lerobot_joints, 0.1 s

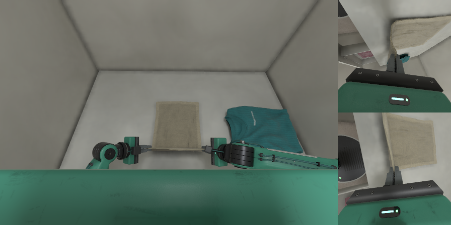R joints 24 61 -77 133 15 -51 -11, 349 -170 965, 39 38 -84, 91 -1 42, 3. L joints -23 14 -11 126 45 -69 93, 353 97 962, 31 -67 -67, 91 0 42, 3. Torso joints 860. Base. Head 0 57. Camera 122 -1 1638, 54 0 -84, 0 -100 0
{"right_j1.pos": 23.6, "right_j2.pos": 61.2, "right_j3.pos": -77.2, "right_j4.pos": 133.4, "right_j5.pos": 14.8, "right_j6.pos": -50.8, "right_j7.pos": -10.9, "right_grip.pos": 3, "left_j1.pos": -23.0, "left_j2.pos": 13.6, "left_j3.pos": -10.5, "left_j4.pos": 126.1, "left_j5.pos": 44.9, "left_j6.pos": -69.2, "left_j7.pos": 93.2, "left_grip.pos": 3, "t1.pos": 860.5, "forward.pos": 0.0, "left.pos": 0.0, "turn_left.pos": 0.0, "pan.pos": -0.1, "tilt.pos": 57.2}

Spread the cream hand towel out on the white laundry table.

{"right_j1.pos": 27.0, "right_j2.pos": 60.8, "right_j3.pos": -77.5, "right_j4.pos": 132.2, "right_j5.pos": 22.0, "right_j6.pos": -51.8, "right_j7.pos": -13.4, "right_grip.pos": 0, "left_j1.pos": -20.1, "left_j2.pos": 13.4, "left_j3.pos": -10.7, "left_j4.pos": 125.0, "left_j5.pos": 44.8, "left_j6.pos": -73.2, "left_j7.pos": 96.4, "left_grip.pos": 0, "t1.pos": 860.5, "forward.pos": -0.2, "left.pos": 0.0, "turn_left.pos": 0.0, "pan.pos": -0.1, "tilt.pos": 57.0}
